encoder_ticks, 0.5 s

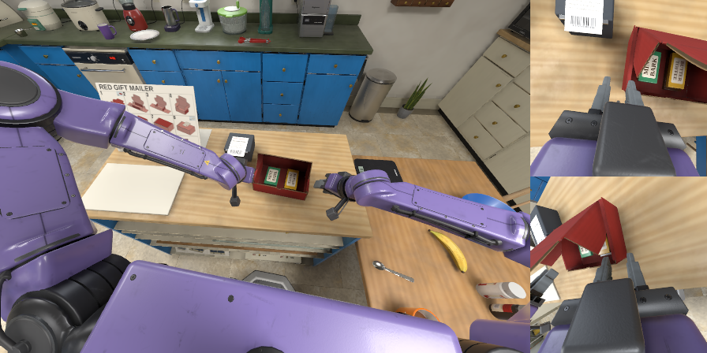R joints 89 64 78 133 -106 -63 108, 462 -129 127, 47 33 -82, -10 -90 -42, 30. L joints 129 35 36 131 -112 -58 120, 479 146 119, 57 -3 -82, -7 -100 -1, 30. Torso joints 831. Base. Head 10 56. Camera 119 10 655, 55 10 -83, 17 -98 0
3061,2776,2933,3557,844,1335,3277,30,3517,2447,2460,3540,773,1390,3413,30,831,0,0,2048,2162,2684

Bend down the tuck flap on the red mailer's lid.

2956,2839,3053,3343,1640,1506,2776,33,3642,2512,2468,3456,1251,1413,2650,41,829,0,0,2048,2162,2684
